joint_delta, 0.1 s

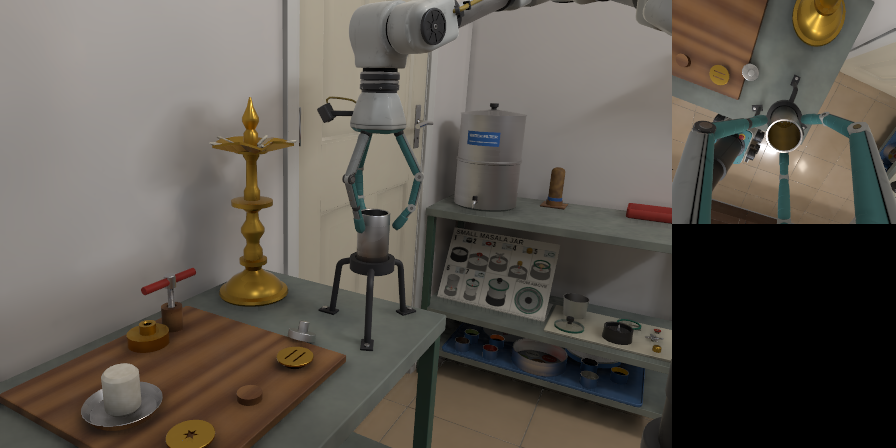R joints 121 50 -125 129 97 -70 168, 472 -193 179, 0 0 -100, -9 -100 0, 59, tips 0 -35 199, 32 18 199, -31 18 199. Torso joints 349. Camera 78 528 400, 52 -81 -27, -84 -55 2

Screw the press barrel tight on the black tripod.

R500500500500500500494504t500497500i501501500m499501500
